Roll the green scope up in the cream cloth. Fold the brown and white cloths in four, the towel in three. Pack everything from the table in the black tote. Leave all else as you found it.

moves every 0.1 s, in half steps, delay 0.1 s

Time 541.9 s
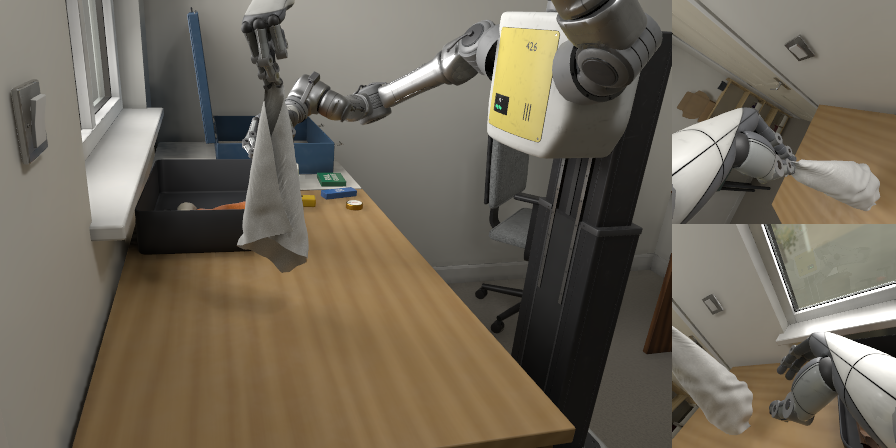C521 R473573544518556419402500478041t514522634i526579636m507580636r489543572e533563666 L479527485522597494523501597000t517457635i525447635m507450635r489454560e554448483

L508498497507514515500t504469486i496515493
L506498499506514517500t504469486
L506498499506514517500t504469486
L506498499506516517500t504469486i498516493
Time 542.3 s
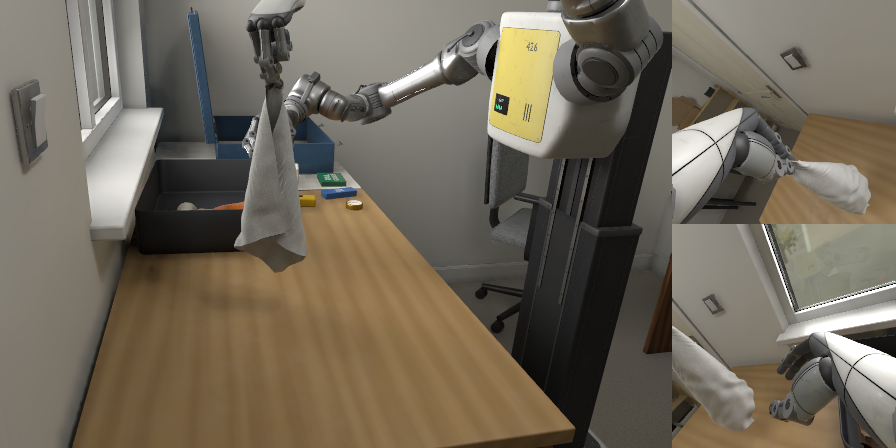C521 R473573544518556419402500478041t514522634i526579636m507580636r489543572e533563666 L480528485511599496533500595000t517456635i522446635m507450635r489454560e559445476

L506498497508516517500t504469486
L507498495508514517500t504469486
L507498495508514517500t504469486
L506498497508516517500t504469486
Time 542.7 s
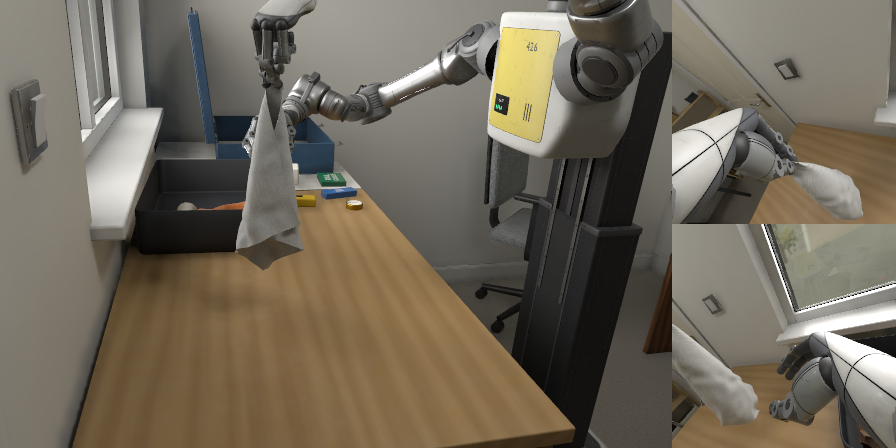C521 R473573544518556419402500478041t514522634i526579636m507580636r489543572e533563666 L480527485499600500543500590000t517457635i527447635m507450635r489454560e565442469

L506498499508516517500t504469486
L506498499509514515500t504469486
L506500497509514515500t504469486i494514494
L504500496511514515500t504469486e517520447
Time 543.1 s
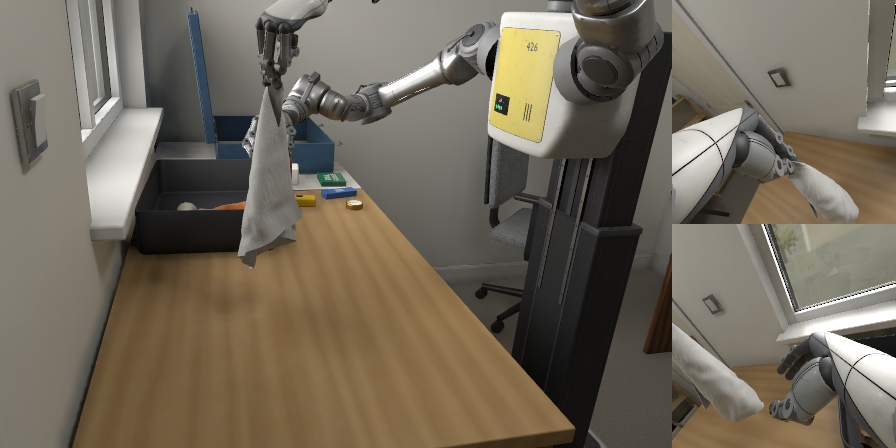C521 R473573544518556419402500478041t514522634i526579636m507580636r489543572e533563666 L480527485488599507552501585000t517457635i527447635m507450635r489454560e570442461

L506500497511514515500t504469486e515532435
L507500495513514515500t504469485i496515493
L507500495513514515500t504469486
L504498496513514515500t504469486i498516493
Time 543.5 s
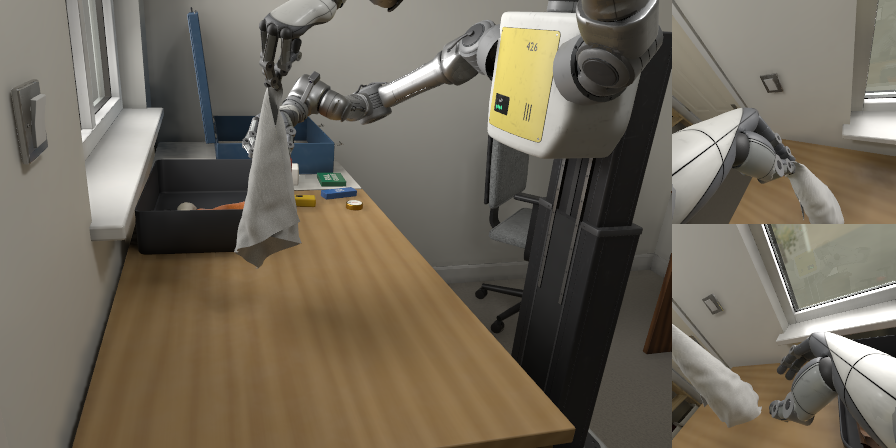C521 R473573544518556419402500478041t514522634i526579636m507580636r489543572e533563666 L480528484479596516561501580000t517456635i521446635m507451635r489454560e575446449

L504498496513514513500t504469486
L506500497513514513500t504469486
L504500496513512513500t504469486
L502500496511512511500t504469486
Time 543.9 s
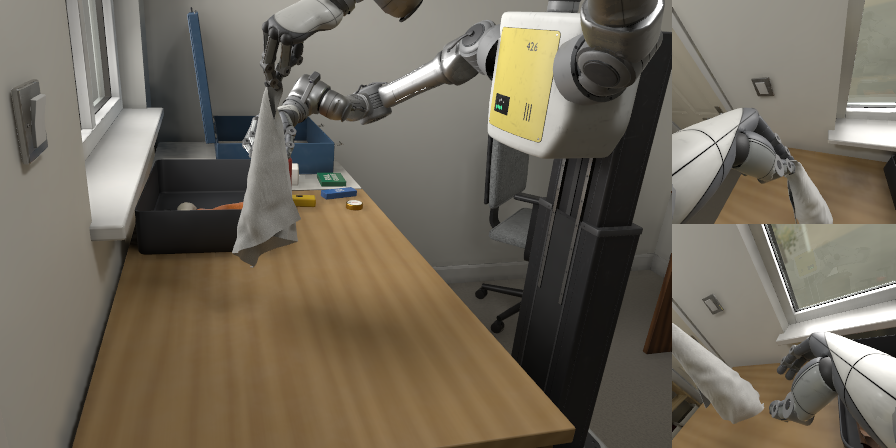C521 R473573544518556419402500478041t514522634i526579636m507580636r489543572e533563666 L480528485472592526568500573000t517456635i521446636m507452635r489454560e579451440

L502500496507508507500t504469486
L504498498506506505500t504469486
Lt504469486
L504498500502502502500t504469486
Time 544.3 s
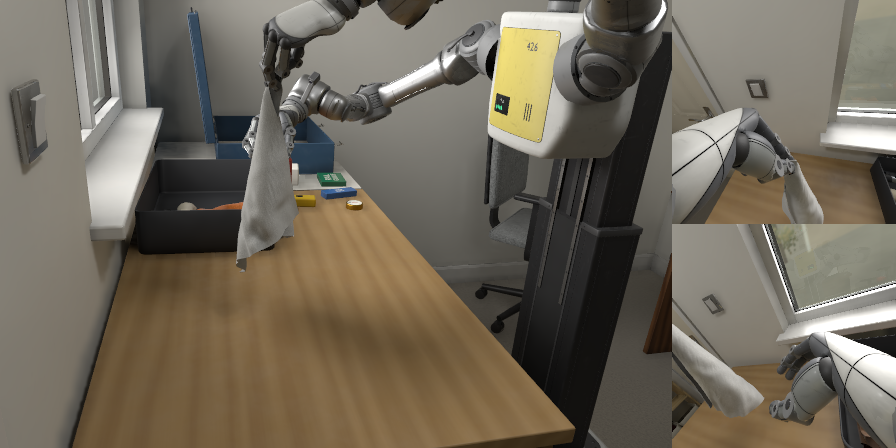C521 R473573544518556419402500478041t514522634i526579636m507580636r489543572e533563666 L480527484469589532572500569000t517456635i521446636m507451635r489454560e582454434

Lt504469486
Lt504469486
Lt504469486
Lt504469486
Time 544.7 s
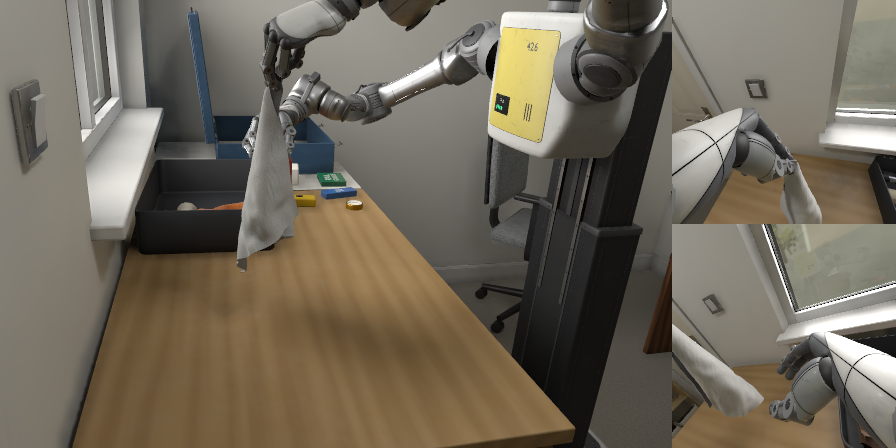C521 R473573544518556419402500478041t514522634i526579636m507580636r489543572e533563666 L480527484468589533572500569000t517456635i521446636m507451635r489454560e583455434

L502498502t504469486
Lt504469486
Lt504469486
Lt504469486
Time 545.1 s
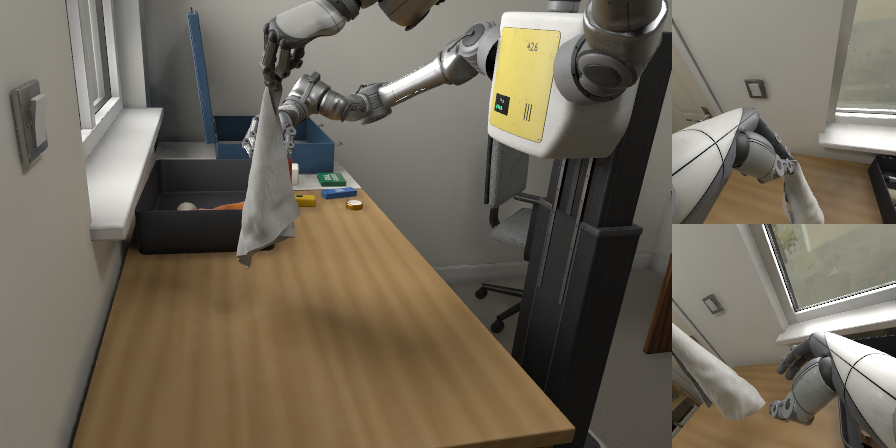C521 R473573544518556419402500478041t514522634i526579636m507580636r489543572e533563666 L480527485468589533572500569000t517456635i521446636m507451635r489454560e583455434

Lt504469486
Lt504469486
Lt504469486
Lt504469486
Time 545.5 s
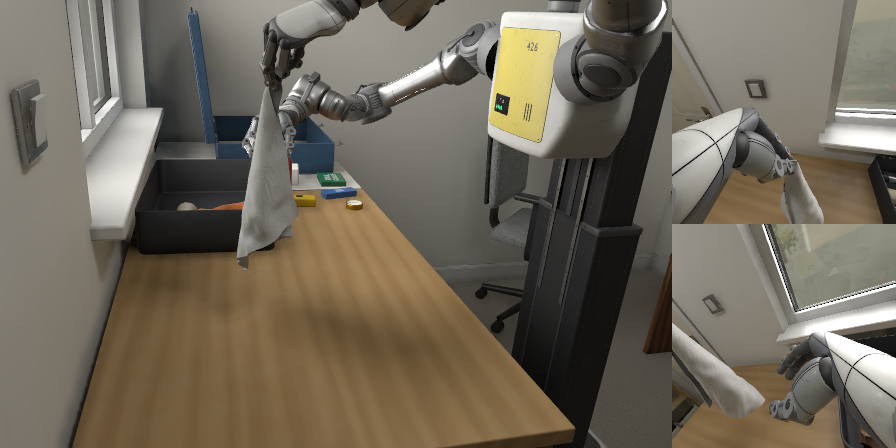C521 R473573544518556419402500478041t514522634i526579636m507580636r489543572e533563666 L480528485468589533572500569000t517456635i521446636m507451635r489454560e583455434

Lt504469486
Lt504469486
Lt504469486
Lt504469486
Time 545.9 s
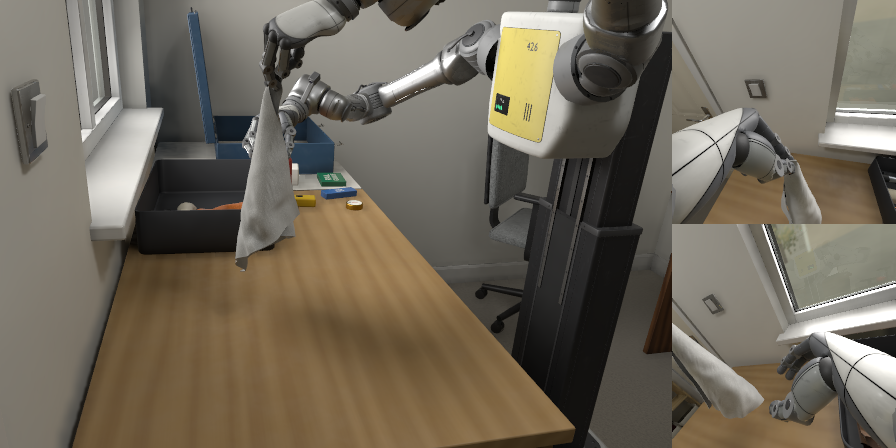C521 R473573544518556419402500478041t514522634i526579636m507580636r489543572e533563666 L480527485468589533572500569000t517456635i521446636m507451635r489454560e583455434

Lt504469486
Lt504469486
Lt504469486
Lt504469486
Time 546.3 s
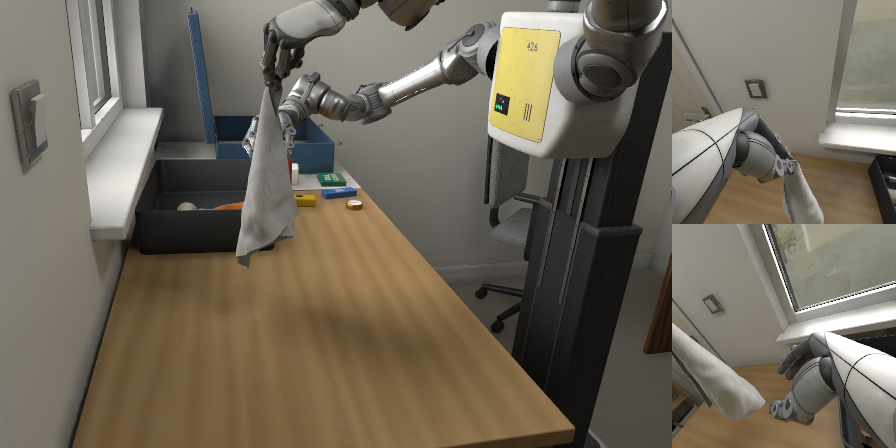C521 R473573544518556419402500478041t514522634i526579636m507580636r489543572e533563666 L480527485468589533572500569000t517456635i521446636m507451635r489454560e583455434

Lt504469486
Lt504469486
Lt504469486
Lt504469486
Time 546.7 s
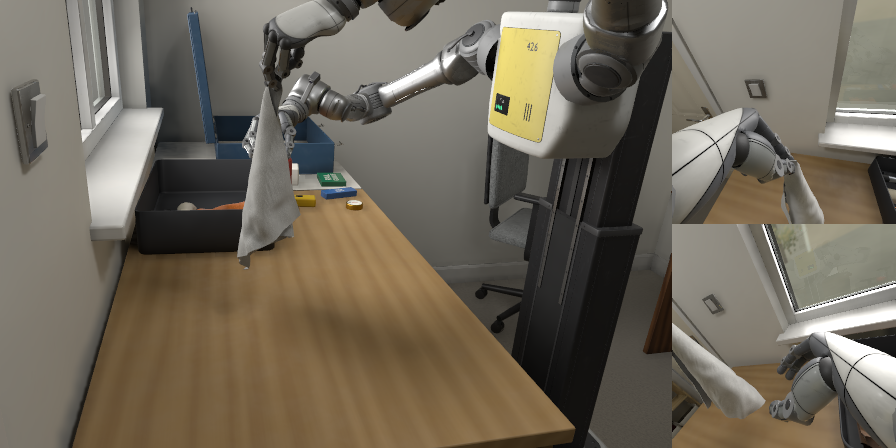C521 R473573544518556419402500478041t514522634i526579636m507580636r489543572e533563666 L480527485468589533572500569000t517456635i521446636m507451635r489454560e583455434

Lt504469486
Lt504469486
Lt504469486
Lt504469486
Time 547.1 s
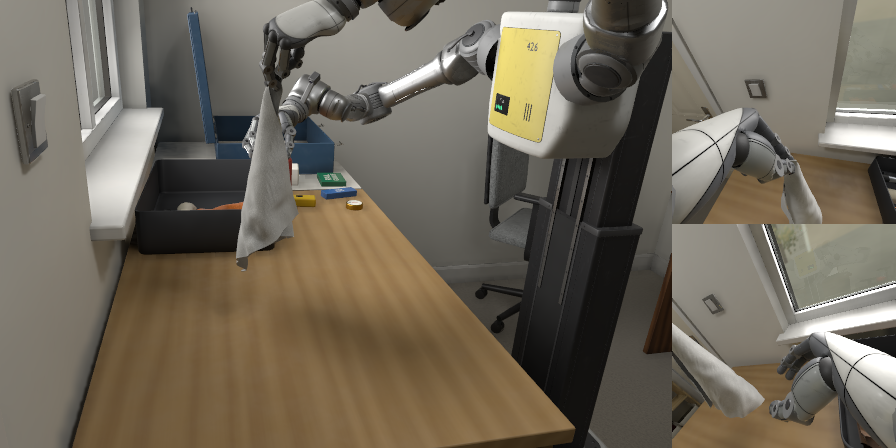C521 R473573544518556419402500478041t514522634i526579636m507580636r489543572e533563666 L480527485468589533572500569000t517456635i521446636m507451635r489454560e583455434

Lt504469486
Lt504469486
Lt504469486
Lt504469486
Lt504469486
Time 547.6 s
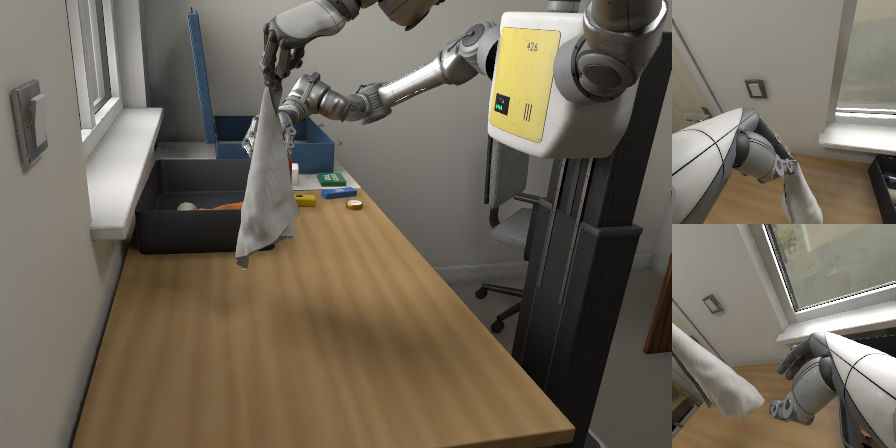C521 R473573544518556419402500478041t514522634i526579636m507580636r489543572e533563666 L480527485468589533572500569000t517456635i521446636m507451635r489454560e583455434

Lt504469486
Lt504469486
Lt504469486
Lt504469486
R502496498e496492500 L502496500t504469486
R502484498e496480500 L502484500t504469486e496486504
R502466500e496466500 L504466500t504469486e496468504
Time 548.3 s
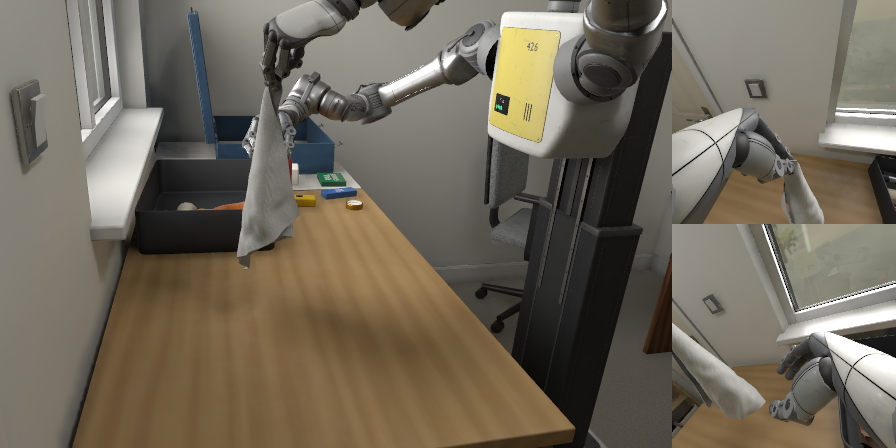C521 R473573543518556419402500478041t514522634i526579636m507580636r489543572e532563666 L480527485469589533572500569000t517456635i521446636m507451635r489454560e583455434

R504450500e496454500 L504452500t504469486e498456504
R504444500e496450500 L504446500t504469486e498454502
R502446500e496452498 L502448500t504469486e496456502
R502454500e498456498 L502454498t504469486e494458501
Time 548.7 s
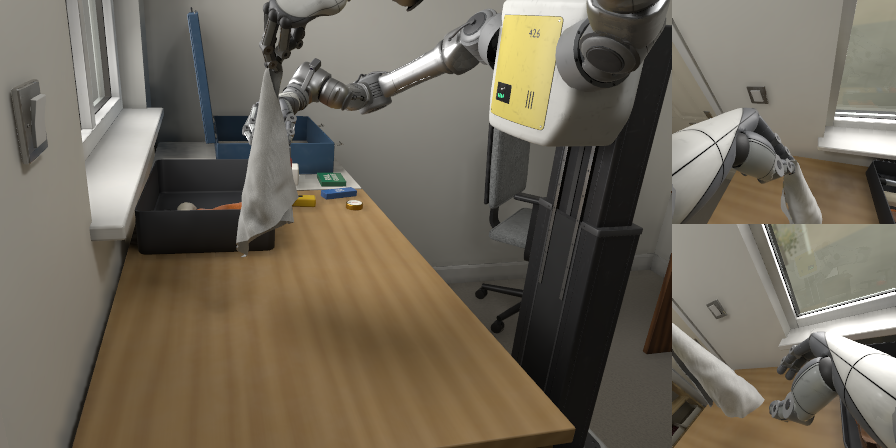C521 R473563544518556419402500478041t514522634i526579636m507580636r489543572e532552666 L480517485468589533572500569000t517456635i521446636m507451635r489454560e583444434

R502470500e500466496 L502470500t504469486e490466501
Re500484496 Lt504469486
Lt504469486
Lt504469486
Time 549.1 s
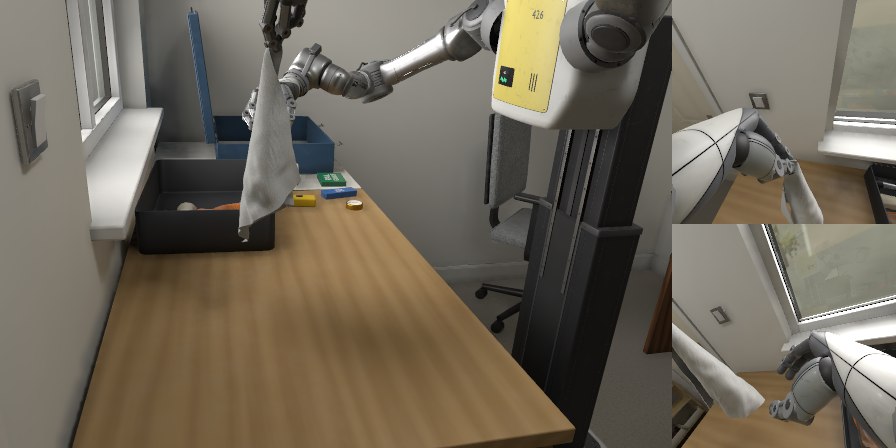C521 R473557544518556419402500478041t514522634i526579636m507580636r489543572e532547666 L480512485468589533572500569000t517456635i521446636m507451635r489454560e583439434

Lt504469486
Lt504469486
Lt504469486
R504498498t500501500i500498500m500498500 Lt504469486
R514498497498504500500 Lt504469486
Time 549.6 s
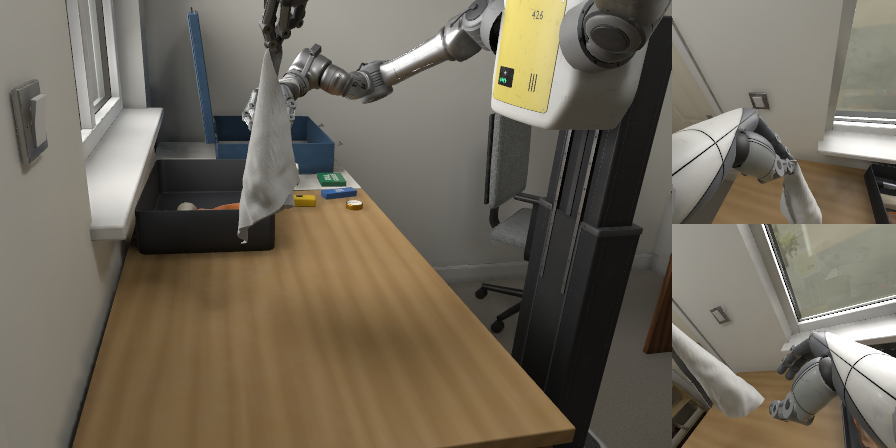C521 R473558544518556419402500478041t514522634i526579636m507580636r489543572e532548666 L480513485468589533572500569000t517456635i521446636m507451635r489454560e583440434

R527500495496506500500t500502500 Lt504469486
R539502490496510500500 Lt504469486
R548502485496514500500i500499500m500499500 Lt504469486
R554502479496516500500 Lt504469486
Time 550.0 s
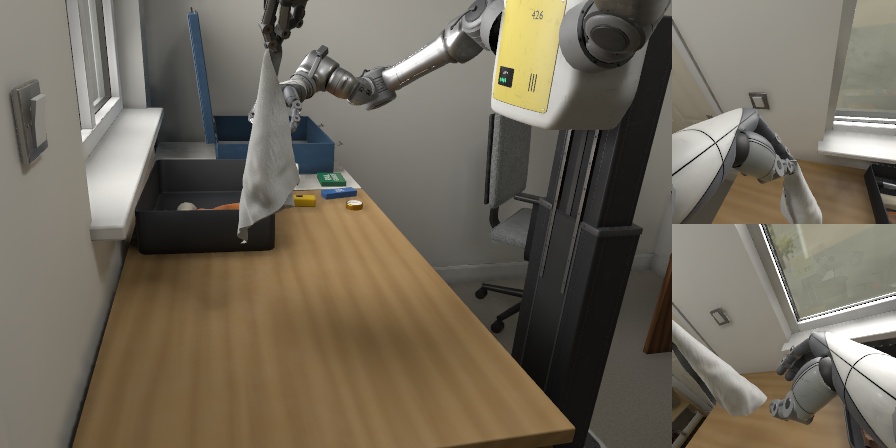C521 R477558543515554417402500482038t514524634i526578636m507578636r489543572e536553665 L480513485469589533572500569000t517456635i521446636m507451635r489454560e583440434

R557504478494516499500t500501500i500499500m500498500 Lt504469486
R555504475494518499500i500499500m500499500 Lt504469486
R553504471494518499500t500502500i500499500m500499500 Lt504469486
R548504467494520499500i500499500m500499500e536564437 Lt504469486
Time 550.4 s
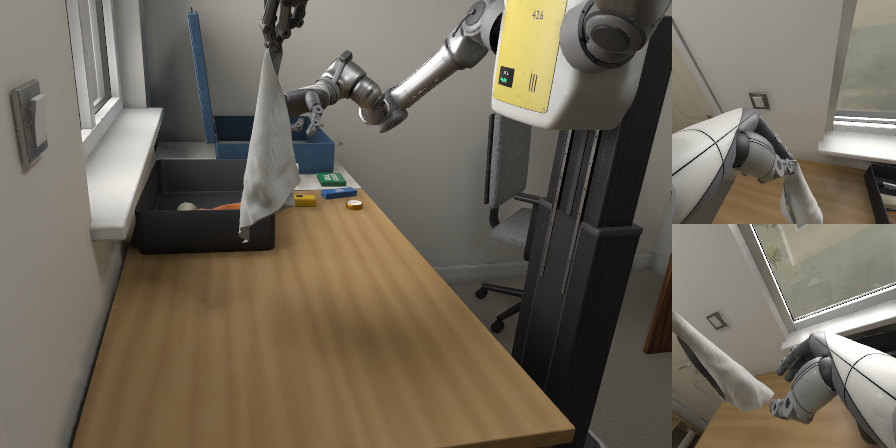C521 R489559538503551414400500496035t514525634i525576636m507576636r489543572e547572655 L480513485468589533572500569000t517456635i521446636m507451635r489454560e583440434

R544506462494520501500t500502500i500498500e537560429 Lt504469486
R539506456494520501500i500499500m500499500e538558421 Lt504469486
R531506451494520501500i500499500m500499500e535552413 Lt504469486
R525506448494522499500m500499500e533544409 Lt504469486
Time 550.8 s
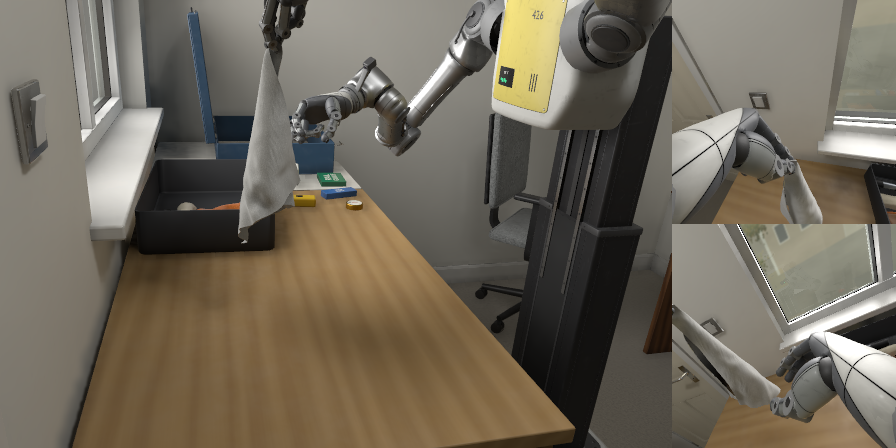C521 R496560531492548412400500509032t515527635i525575636m507575635r489543572e553581644 L480513485469589533572500569000t517456635i521446636m507451635r489454560e583440434

R519508448496522500500t500501500i500499500m500499500 Lt504469486
R515506447496520502500i500499500m500499500 Lt504469486
R511506447496520502500t500502500i500499500m500499500e525522416 Lt504469486
R510506445496518502500i500499500m500499500e505510426 Lt504469486
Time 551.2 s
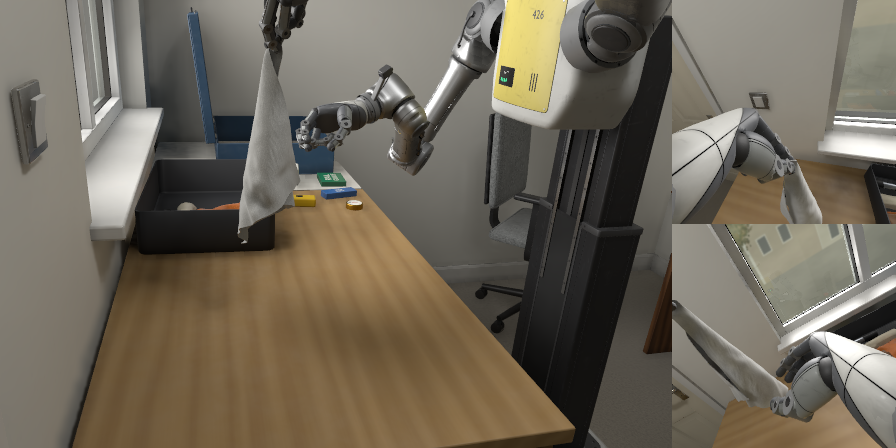C521 R499561520479544413403500524030t515527635i525574636m507574635r489543572e560589625 L480513484468589533572500569000t517456635i521446636m507451635r489454560e582440434

R506506444496518502500i500499500m500499500e486498438 Lt504469486
R499506446496518502500e473488447 L502498502t504469486
R495506449498516500500i500499500m500499500e469482451 Lt504469486
R494504455498514500500e477486451 Lt504469486
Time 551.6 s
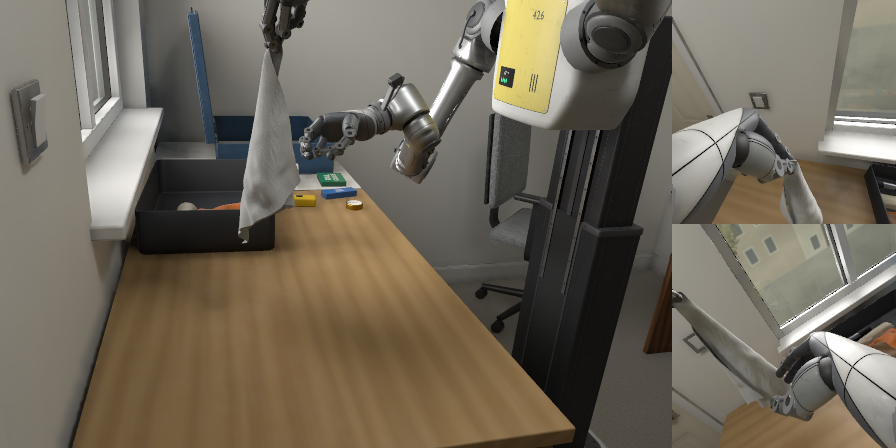C521 R499563508467542415407500537028t515529635i525573636m507573635r489543572e559590612 L480513484468589533572500569000t517456635i521446636m507451635r489454560e583440434

R494502461498512502500e491492453 Lt504469486
R495500471498508502500 Lt504469486
R496500480500506500500 Lt504469486
R499500492 Lt504469486
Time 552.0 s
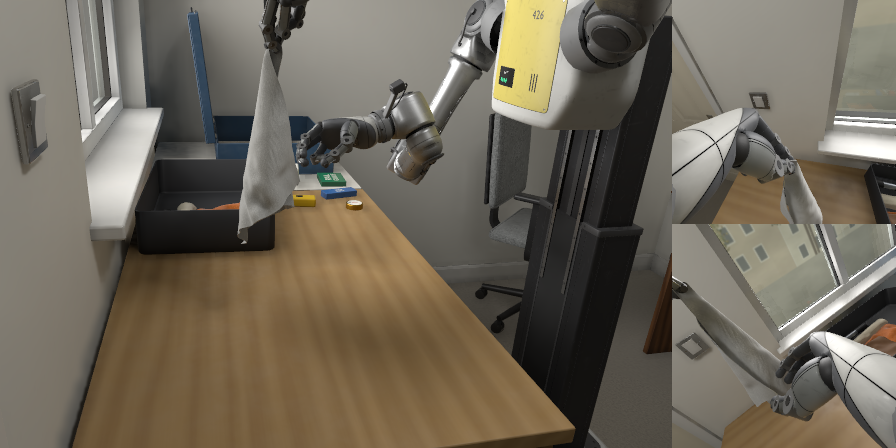C521 R497564499459541418411500545027t515529635i525572636m507572635r489543572e557588602 L480513484468589533572500569000t517456635i521446636m507451635r489454560e583440434

Lt504469486
Lt504469486
Lt504469486
R502498502 Lt504469486
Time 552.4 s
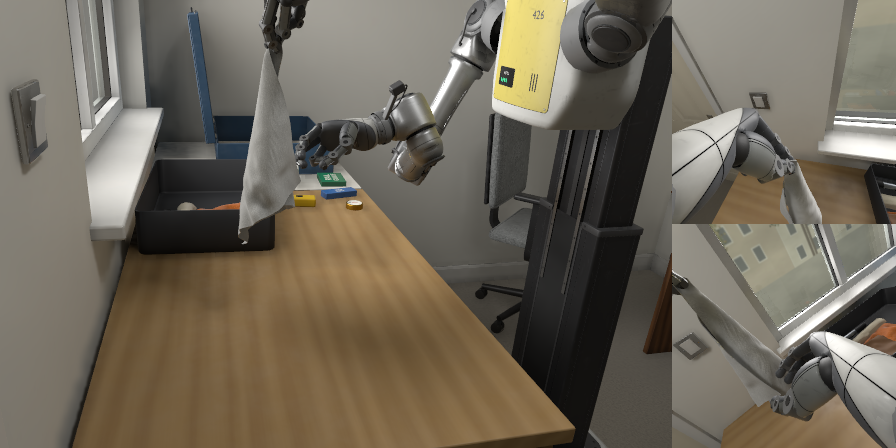C521 R497564498458541419411500546027t515529635i525572636m507572635r489543572e557588600 L480513484468589533572500569000t517456635i521446636m507451635r489454560e583440434

Lt504469486
Lt504469486
R500498504 Lt504469486
Lt504469486
Lt504469486
Lt504469486
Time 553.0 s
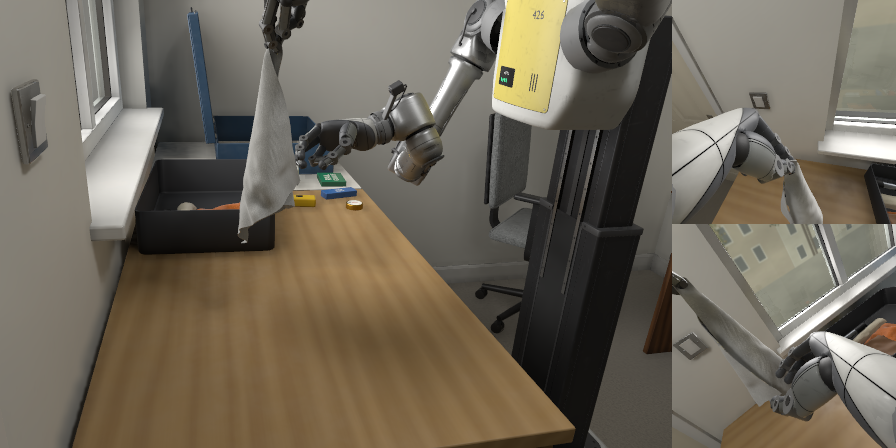C521 R497564498458541419411500546027t515529635i525572636m507572635r489543572e557588600 L480513484468589533572500569000t517456635i521446636m507451635r489454560e583440434

Lt504469486
Lt504469486
Rt500501500 Lt504469486
R500500500 Lt504469486
R496502498 Lt504469486
R493502493 Lt504469486
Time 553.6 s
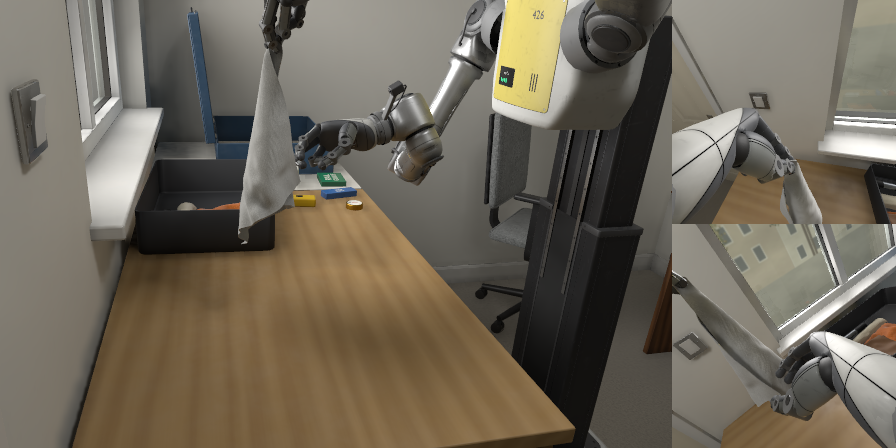C521 R497564498458541419411500546026t515530635i525572636m507572635r489543572e557588600 L480513484468589533572500569000t517456635i521446636m507451635r489454560e583440434

R491502491 Lt504469486
R493504491 Lt504469486
R493504491498500502500 Lt504469486
R493504489 Lt504469486
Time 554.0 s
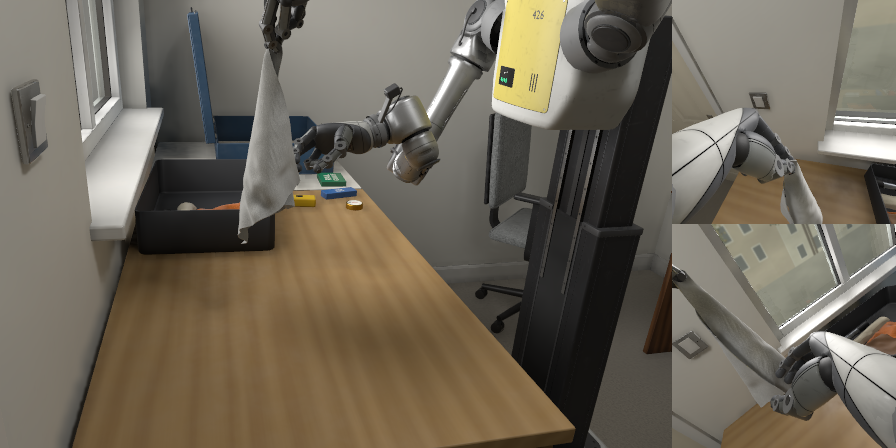C521 R495565495458541419411500546026t515530635i525572636m507572635r489543572e557587599 L480513484468589533572500569000t517456635i521446636m507451635r489454560e583440434

R493504489 Lt504469486
R493504489 Lt504469486
R493504491e489492493 Lt504469486
R495504491 Lt504469486
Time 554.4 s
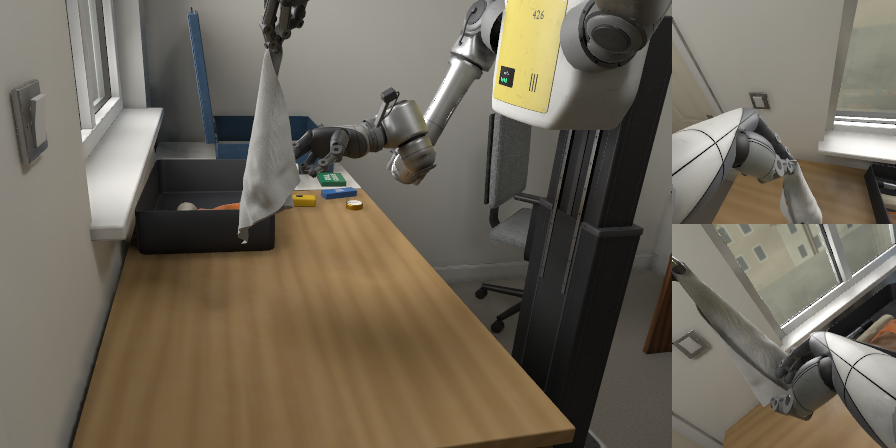C521 R493567493458540419411500546026t515530635i525572636m507572635r489543572e556587597 L480513484468589533572500569000t517456635i521446636m507451635r489454560e583440434

R495504489 Lt504469486
R495504489 Lt504469486
R495504489 Lt504469486
R495504487 Lt504469486
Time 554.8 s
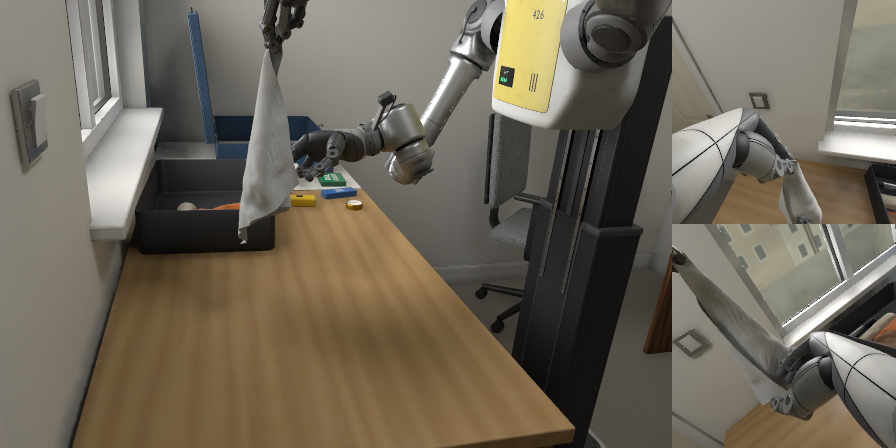C521 R491568490458540419411500546026t515530635i525572636m507572635r489543572e555586595 L480513484468589533572500569000t517456635i521446636m507451635r489454560e583440434

R495504487 Lt504469486
R497504492 Lt504469486
R499502494 Lt504469486
R500502496 Lt504469486
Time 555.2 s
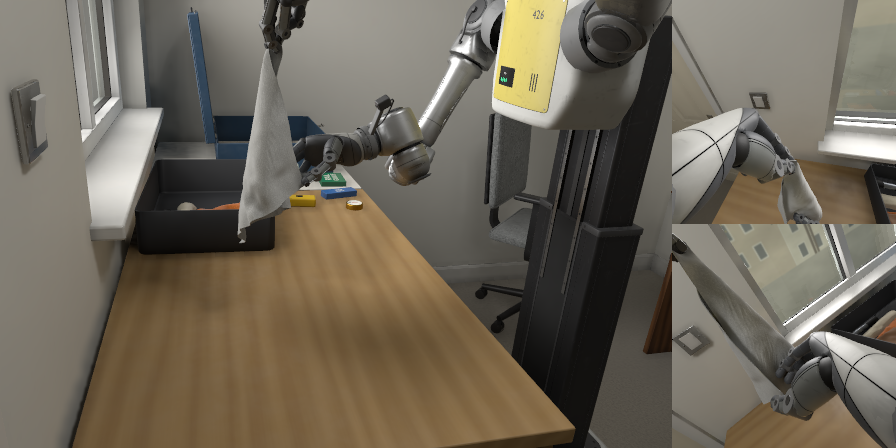C521 R490569487458540419411500546026t515530635i525572636m507572635r489543572e555585593 L480513484468589533572500569000t517456635i521446636m507451635r489454560e583440434

R500500498 Lt504469486
Lt504469486
Lt504469486
Lt504469486
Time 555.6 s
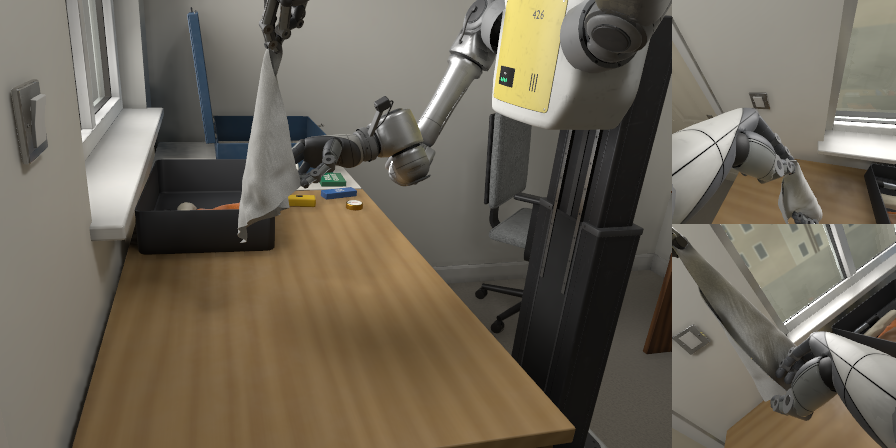C521 R490570486458540419411500546026t515530635i525572636m507572635r489543572e555585592 L480513484468589533572500569000t517456635i521446636m507451635r489454560e583440434

Lt504469486
Lt504469486
Lt504469486
Lt504469486
Rt500503500i500498500m500498500 Lt504469486
R502500500t500503499m500499499 Lt504469486
R502502498t501509498i500496499m500496499r500500498 Lt504469486
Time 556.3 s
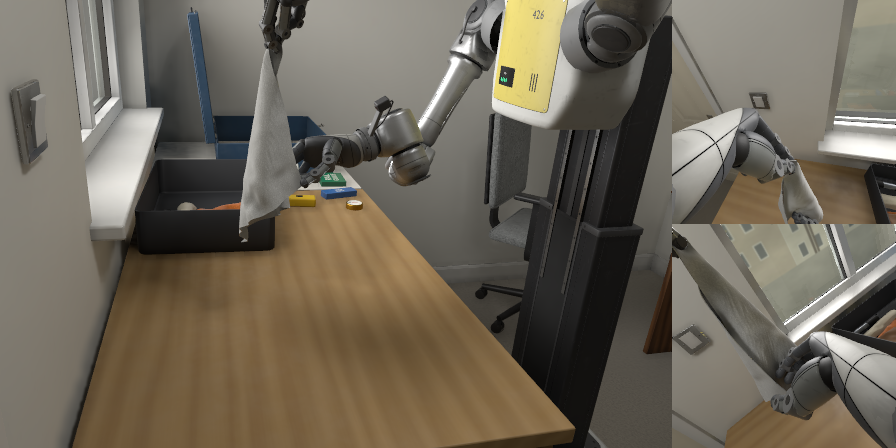C521 R490570486458540419411500546024t515531635i525571636m507571635r489543572e555585592 L480513484468589533572500569000t517456635i521446636m507451635r489454560e583440434

R502502496t500502500i500497500m500497500r500500499 Lt504469486
R500502496502500500500t500502500i500498500m500499500 Lt504469486
R500504496t500509497i499494498m500496498r500500499 Lt504469486
R502504496500500498500t500501500i500498500m500498500r500500501 Lt504469486
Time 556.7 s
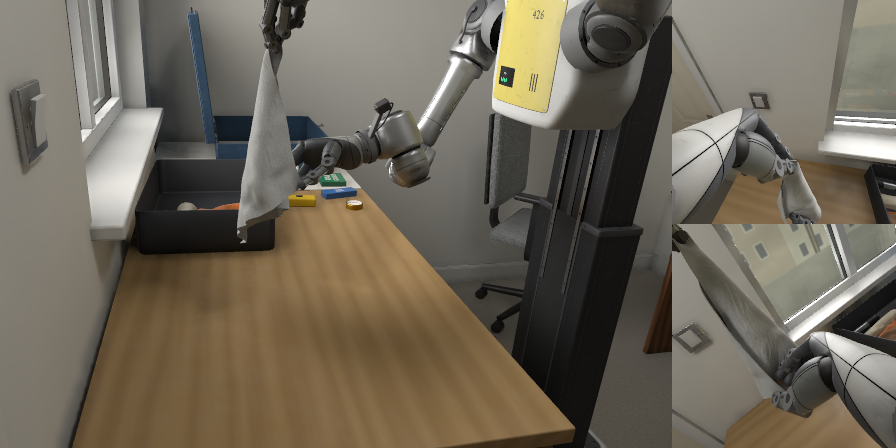C521 R490571485458541419411499546013t517538633i525566635m507567634r489543570e555585591 L480513484468589533572500569000t517456635i521446636m507451635r489454560e583440434

Rt500502500i500499500m500499500r500500501 Lt504469486
Rt500510497i500495499m500496499r500500498 Lt504469486
Rt502522491i498489496m499490496r500500497 Lt504469486
Rt501517493r500500497 Lt504469486
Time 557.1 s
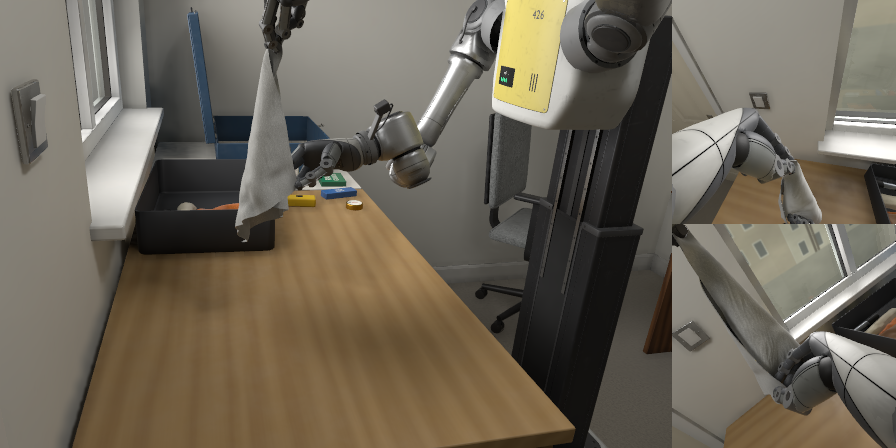C521 R490571484458541419411500546001t518545631i525561634m507563633r489544569e555585591 L480513484468589533572500569000t517456635i521446636m507451635r489454560e583440434

Rt500508497i499495498m500496499r500500497 Lt504469486
Rt499505498i500495499m500499500r500500497 Lt504469486
Rt501514494i499491497m500495498r500500497 Lt504469486
Rt501516493i498489496m500494497r500501497 Lt504469486
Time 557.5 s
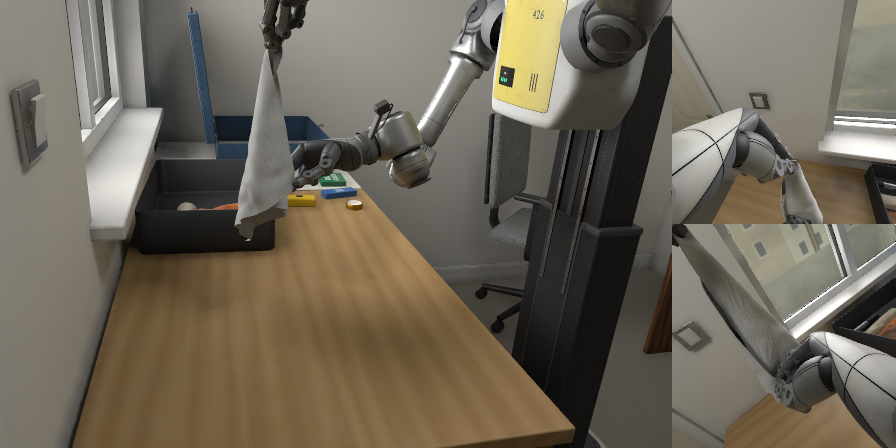C521 R490571484458541419411500546000t518548631i525561634m506559632r489544565e555585591 L480513484468589533572500569000t517456635i521446636m507451635r489454560e583440434

Rt501517493i498489496r500501497 Lt504469486
Rt501517493m500494498r500501497 Lt504469486
Rt501517493i498488496r500501498 Lt504469486
Rt501517492 Lt504469486
Rt501518492i498486495m499493497r500502499 Lt504469486
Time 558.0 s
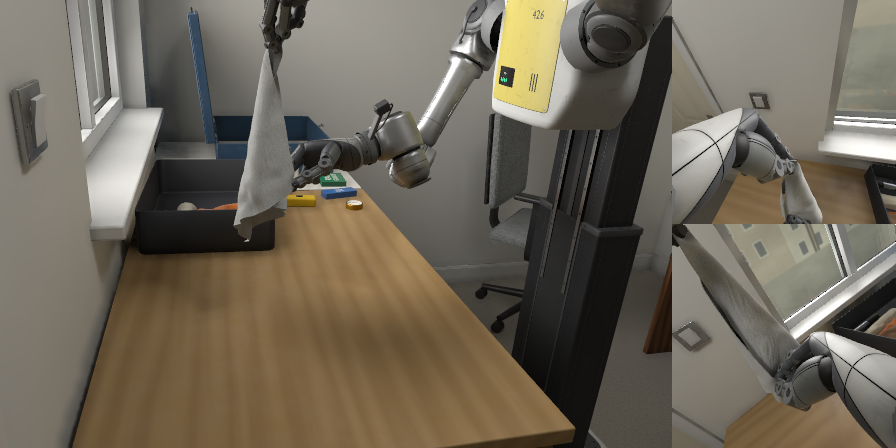C521 R490571484458541419411500546000t519549631i525561635m507557632r489545561e555585591 L480513484468589533572500569000t517456635i521446636m507451635r489454560e583440434

Rt501518492 Lt504469486
Rt501518492 Lt504469486
Rt501519491i497486495m500493497 Lt504469486
Rt501519491 Lt504469486
Rt501519491m500493497 Lt504469486
Rt502520491 Lt504469486
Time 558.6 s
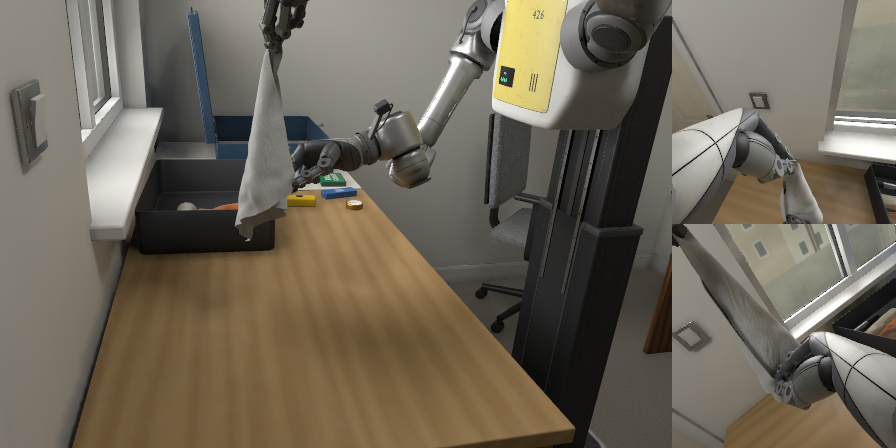C521 R490571484458541419411500546000t519549632i526560635m506555633r489547560e555585591 L480513484468589533572500569000t517456635i521446636m507451635r489454560e583440434

Rt502520491 Lt504469486
R503496506t501512494i498491496m500497498r500499502 Lt504469486
R505494511t499502499i499495498m500501501r500499505e491498507 Lt504469486
R507492515t498489502i499503500m501508503r500496508 Lt504469486
R508490517t498490503i499501500m501506503r500497507 Lt504469486
R510490519500498500500t498487502i500505500m501509502r500499506 Lt504469486
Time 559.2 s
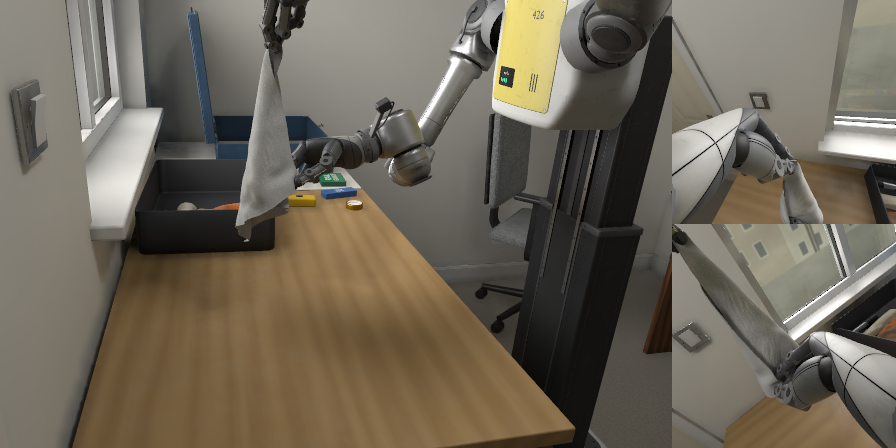C521 R491570486458541419411500546001t518544633i525561635m507560635r489544567e554585592 L480513484468589533572500569000t517456635i521446636m507451635r489454560e583440434

R510490519t499496501i500502500m500502500 Lt504469486
R510490521500496502500t499496500i500504500m500504500 Lt504469486
R510490521t500499500i500501500m499500500 Lt504469486
R512488521500496500500t499496500i500504500m500504500 Lt504469486
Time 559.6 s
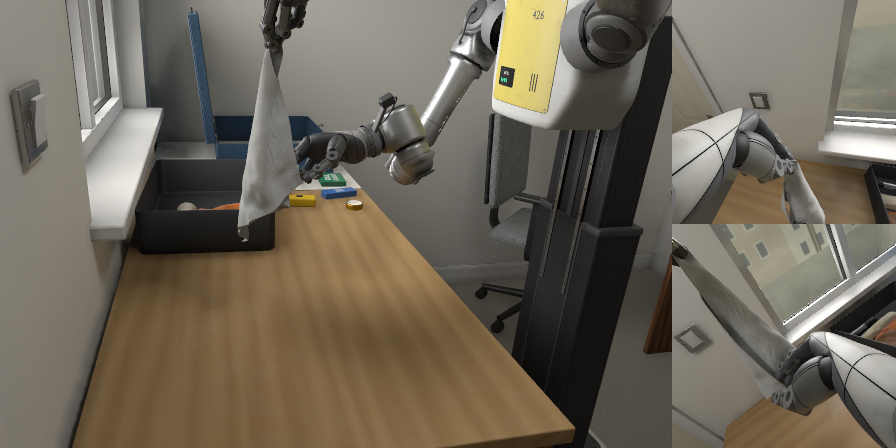C521 R492568490460541418410500544014t516536635i525565635m507566636r489544571e555586596 L480513484468589533572500569000t517456635i521446636m507451635r489454560e583440434

R510488519500496500500t500499500i500501500m500501500 Lt504469486
R508490517500494500500t499497500i500504500m500504500 Lt504469486
R509492515t500499500i500501500m500501500 Lt504469486
R507494513500496500500t499496500i500504500m500504500 Lt504469486
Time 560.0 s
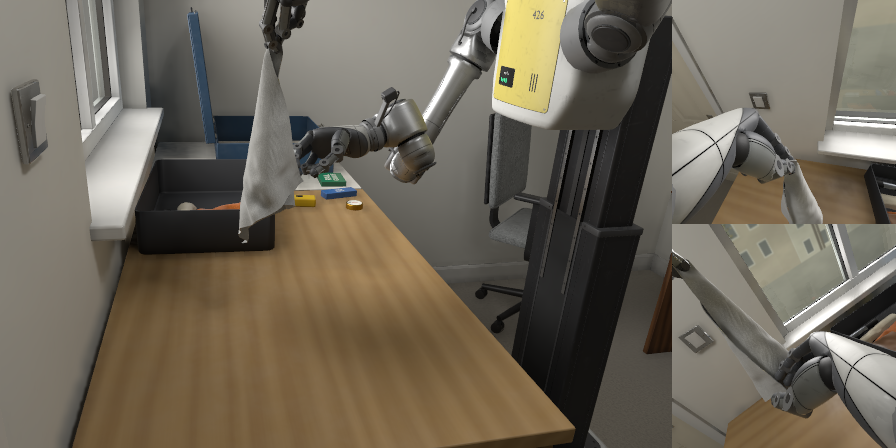C521 R494567493462541417409500541020t516533635i525569635m507569636r489544571e555587599 L480513484468589533572500569000t517456635i521446636m507451635r489454560e583440434

R505494511t499494500i500506501m500506500 Lt504469486
Lt504469486
Ri500503500 Lt504469486
Lt504469486
